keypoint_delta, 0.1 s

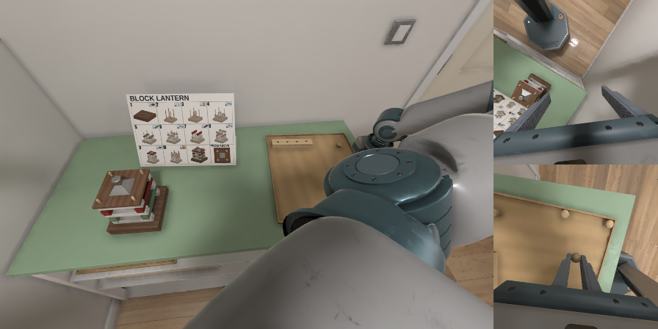R 382 606 421, 1 100 0, 9 0 -100, 22. L -568 245 69, 0 100 0, -70 0 -72, 128. Base. Head -46 50. Camera 1486, 0 77 64, 100 0 0

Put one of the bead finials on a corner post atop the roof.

R428482502502500478498500523 L500500500500500500500499500 B500500500 E500500
